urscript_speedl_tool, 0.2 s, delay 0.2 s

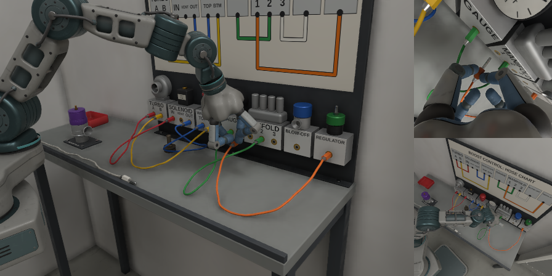R 62 334 834, 33 92 21, 72 -10 -68, 27, tips 0 -25 162, 2 0 152, 0 20 124, -21 0 124. Base. Camera 431, -2 36 93, 100 5 0

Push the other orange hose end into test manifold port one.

speedl(in_tool([-0.001, -0.001, 0.002, -0.03, 0.01, 0.01]), a=5)
rq_move(236)
set_thumb([0.000, 0.000, 0.000])
set_index([0.000, 0.000, 0.000])
set_middle([0.000, 0.000, 0.000])
set_ring([0.000, 0.000, 0.000])
set_base([0.000, 0.000, 0.00])
